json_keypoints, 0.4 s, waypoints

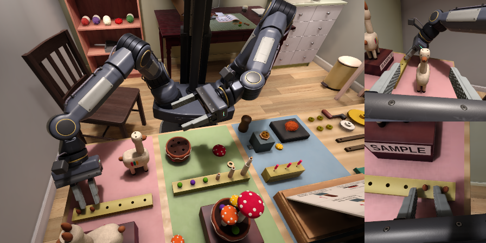R 688 -330 51, 56 22 -80, 37 -93 0, 26. L 508 -74 224, 33 -91 -24, -94 -34 0, 82. Base. Camera 881 -75 591, -69 1 -73, -1 100 2
{"right": {"points": [621.7, -356.4, 147.5, 679.8, -308.1, 51.4, 697.1, -351.0, 51.4]}, "left": {"points": [467.9, 35.1, 252.9, 460.2, -91.7, 223.8, 555.7, -56.7, 223.9]}, "base": [0.0, 0.0, 0.000]}

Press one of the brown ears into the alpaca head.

{"right": {"points": [631.2, -353.0, 134.0, 689.4, -304.6, 38.1, 706.8, -347.6, 38.1]}, "left": {"points": [468.2, 35.0, 252.8, 460.4, -91.8, 223.7, 556.0, -56.8, 223.8]}, "base": [-0.1, 0.1, 0.000]}
